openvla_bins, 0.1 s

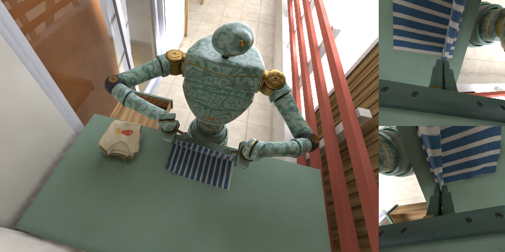R -79 71 1049, 9 47 88, -30 86 -42, 3. L 226 158 969, -12 32 94, 29 -89 34, 2. Base. Camera 1811, 5 -57 -82

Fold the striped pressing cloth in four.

127 132 128 126 128 128 1 126 135 128 129 128 128 5 128 128 128
